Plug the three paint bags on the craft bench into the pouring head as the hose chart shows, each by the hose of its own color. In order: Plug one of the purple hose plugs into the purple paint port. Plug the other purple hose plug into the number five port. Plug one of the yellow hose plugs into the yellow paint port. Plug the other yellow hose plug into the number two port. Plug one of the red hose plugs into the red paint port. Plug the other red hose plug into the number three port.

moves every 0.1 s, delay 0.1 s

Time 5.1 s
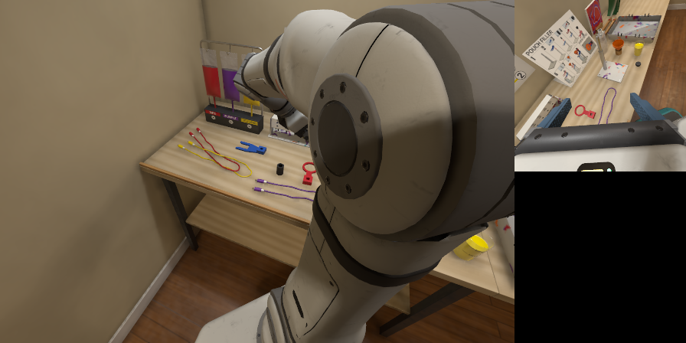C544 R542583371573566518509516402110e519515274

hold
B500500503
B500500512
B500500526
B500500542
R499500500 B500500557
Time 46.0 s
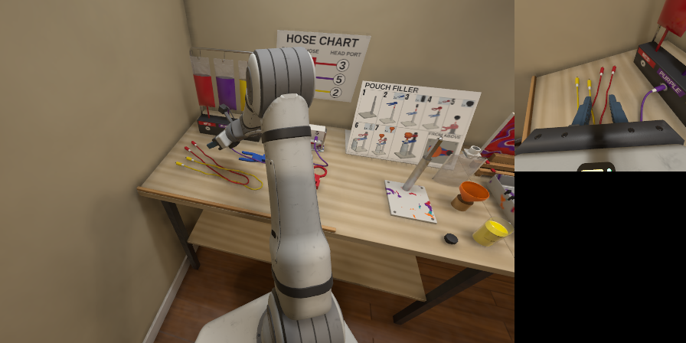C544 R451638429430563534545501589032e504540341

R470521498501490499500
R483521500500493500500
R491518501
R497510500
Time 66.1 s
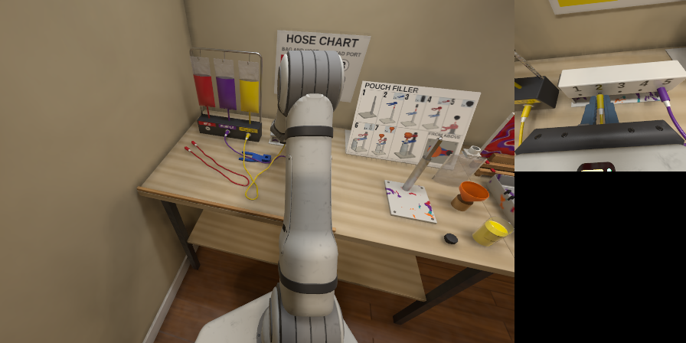C544 R534643451520565574597500474012e520540342

R503500511
R503500509
hold
hold
R502500505
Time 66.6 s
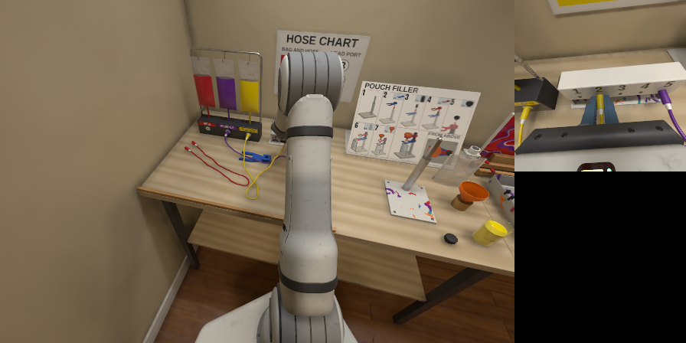C544 R535643452520565574597500474012e521540343

R501500502
R501500500
R500500499
R500500498
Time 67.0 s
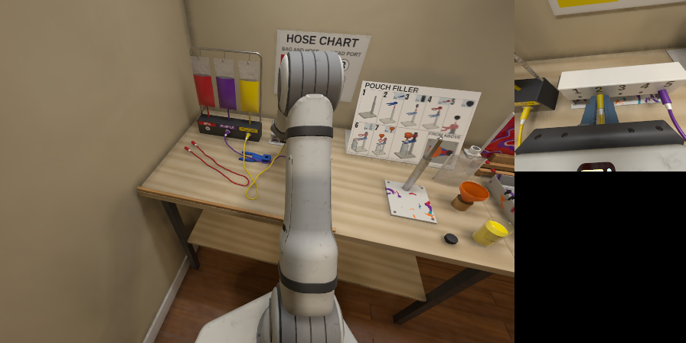C544 R535643452520564574597500474012e520540342

hold
hold
R500500499500500500514
R501500500
hold
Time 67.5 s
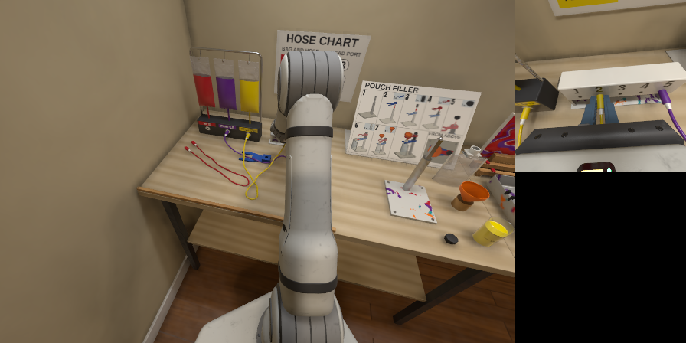C544 R535643452520564575597500474014e520540342

hold
hold
hold
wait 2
R497491493
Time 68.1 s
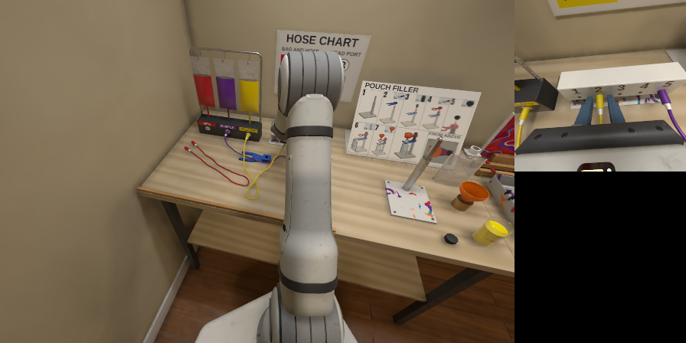C544 R535643452520564575596500474026e520540342

R492482486
R480477483499496499500
R467480484498492499500
R456488490497489499500
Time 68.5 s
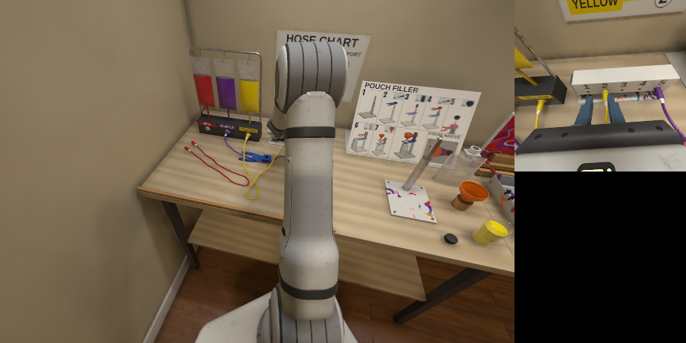C544 R526635445516564575598499479026e517533333

R449496496496486499497
R445501502495484500500
R445503503495483500500
R445503502496482500500
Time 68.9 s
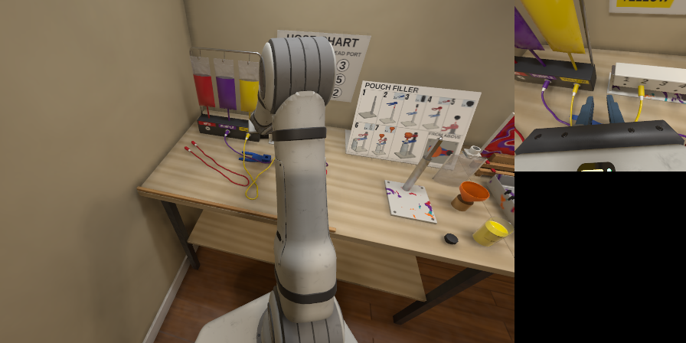C544 R503634445500569572600497502023e511533333

R446503502497482500500
R449503503498483501500
R452502503499484501500
R452501502500483501500
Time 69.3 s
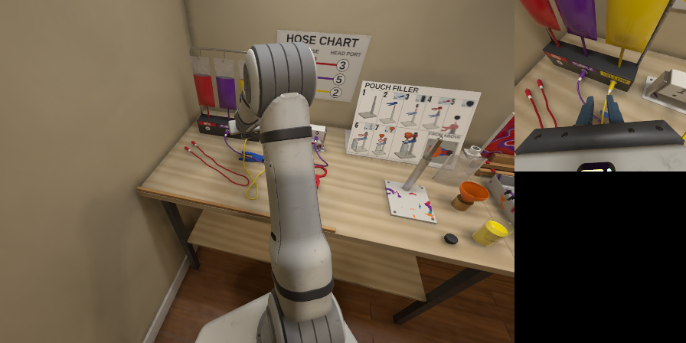C544 R483636446484571568597498525023e507535335

R449501502502482502500
R447501503503482503500
R446502503503483503500
R447504502504484503500
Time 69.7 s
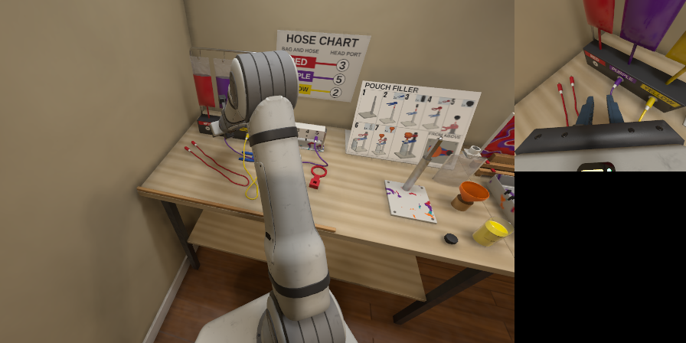C544 R461637448465569563587500549023e502539339

R448508503504484503500
R456514504503487502500
R468521505502491502500
R480522504501494501500
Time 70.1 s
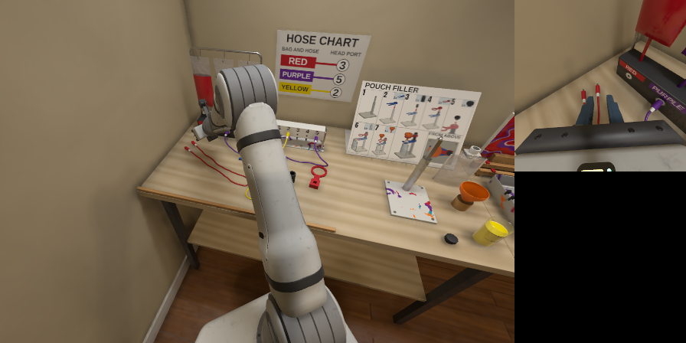C544 R440642449450565557575499566023e495546344

R490520504500497500500
R497512502
R500505500
hold
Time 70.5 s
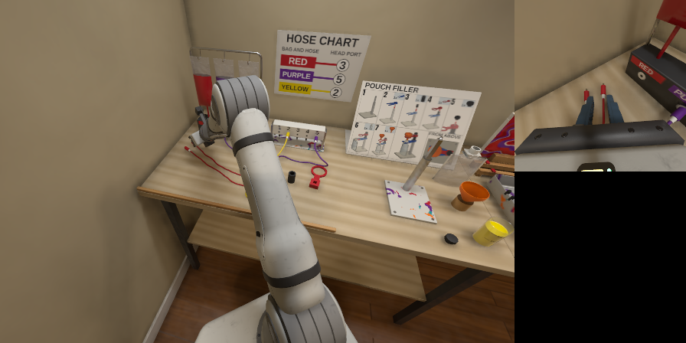C544 R436649451447564556572499569023e491553350

hold
hold
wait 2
R496505507500501501500
R491512514499503501500
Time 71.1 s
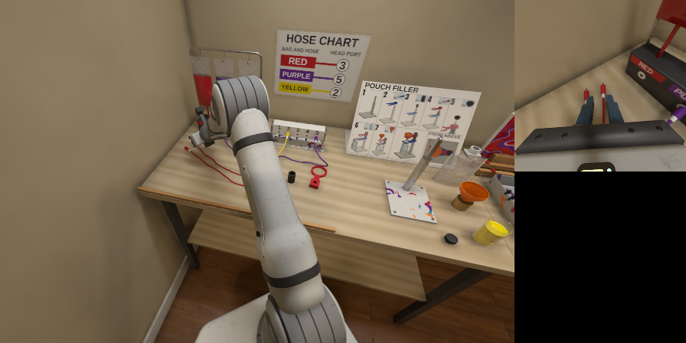C544 R436649451447564556572500569023e491553350

R489516516499504500500
R490515515500504500500
R491512512
R493510509500501500500
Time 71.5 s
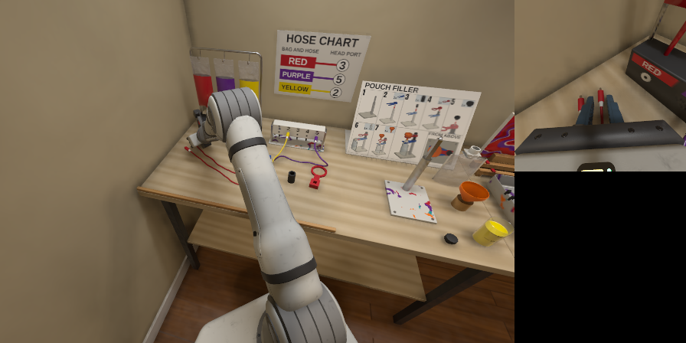C544 R431657458450565558576501565023e487562355

R495507506500501500500
R496505504
R497503503
R499502502
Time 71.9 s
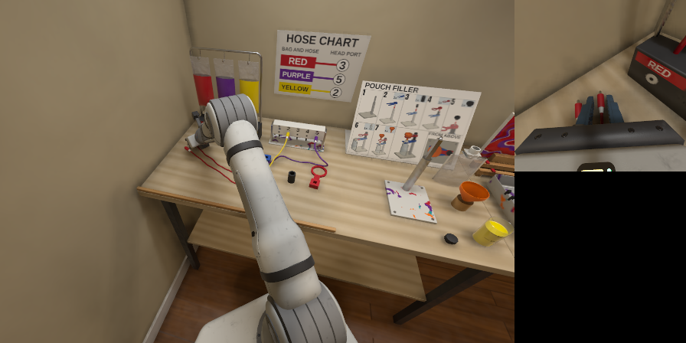C544 R429659460451565558577501564023e486566357

hold
hold
R500499500500500500477
hold
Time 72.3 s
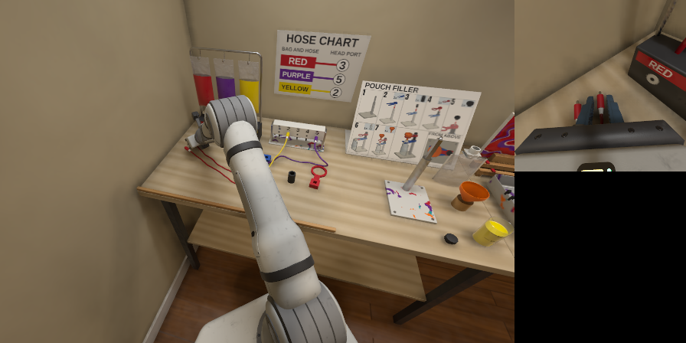C544 R429660461451565558577501564023e486566357

hold
hold
hold
hold
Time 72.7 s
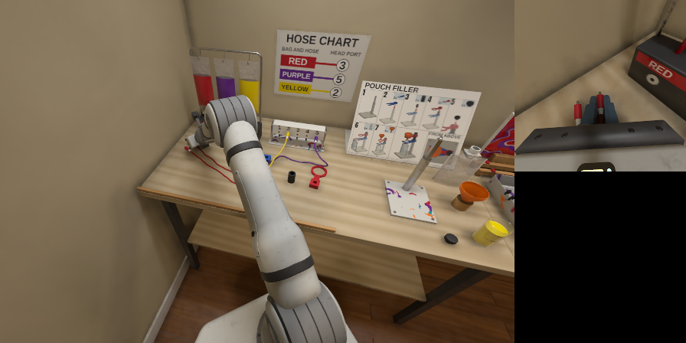C544 R429659461451565558577501564012e486566357

R500492500
R501484500500501500500
R502482500500505500500
R502485501500510501500
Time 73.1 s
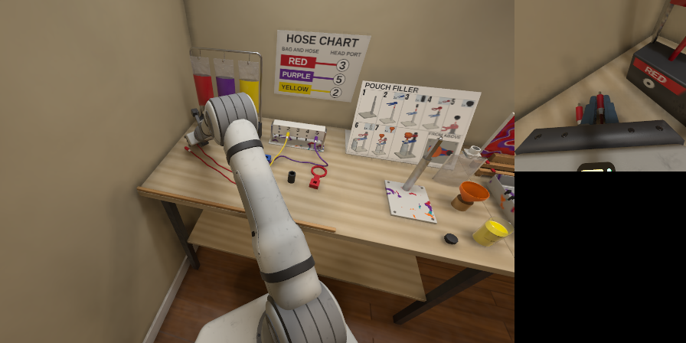C544 R430654461452565560579501562012e486563355

R503488502500514501500
R504489502500516501500
R505489502500517501500
R505490503500517501500
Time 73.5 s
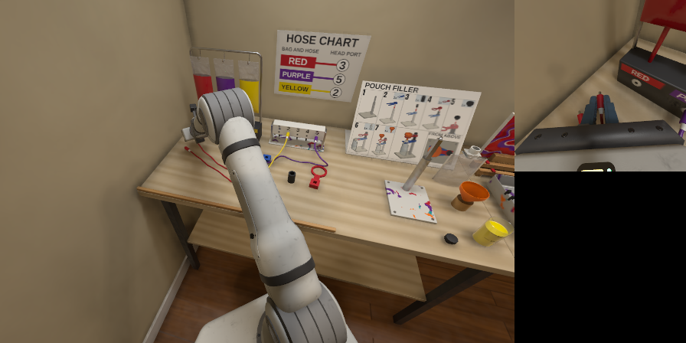C544 R431649462466564569591502542012e483559351

R505492503500517502500
R507493504499518502500
R508495505499518502500
R509499505500517501500
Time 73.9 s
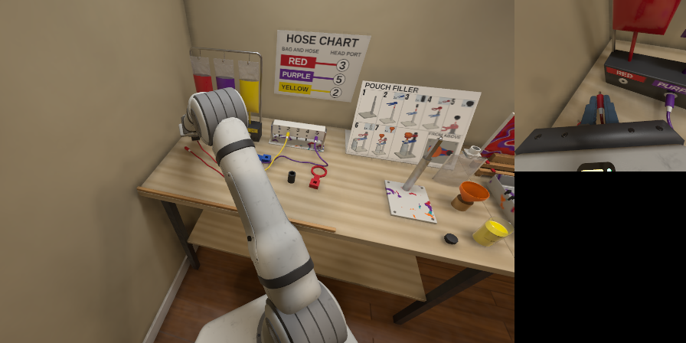C544 R434647464481564574598505520012e481559350

R509502506500517501500
R508504505499517502500
R508505505500517502500
R508505505500516502500
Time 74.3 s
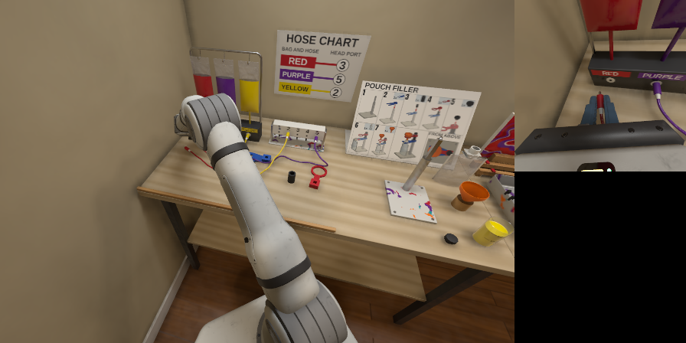C544 R438648466499564576600508494012e477562350

R506506505500514502500
R505506505500512502500
R504509507500507501500
R504511509
